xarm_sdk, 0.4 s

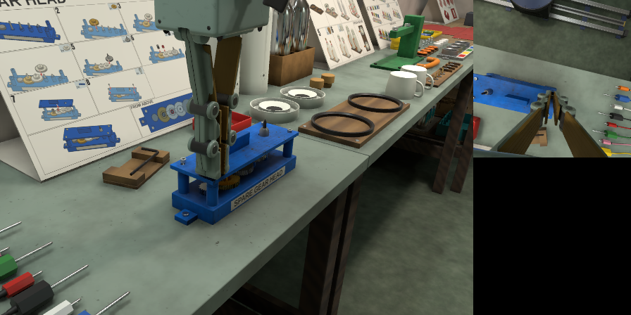R 787 385 93, 0 0 -100, -12 99 0, 7. Base. Camera 464 774 331, 53 -73 -42, -80 -60 4
arm.set_servo_cartesian([786.7, 384.6, 93.4, 180.0, -0.1, -173.3])
arm.set_gripper_position(34)
base.move(0.0, 0.0, 0.0)

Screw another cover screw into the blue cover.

arm.set_servo_cartesian([786.7, 384.6, 92.4, 180.0, 0.0, -203.1])
arm.set_gripper_position(23)
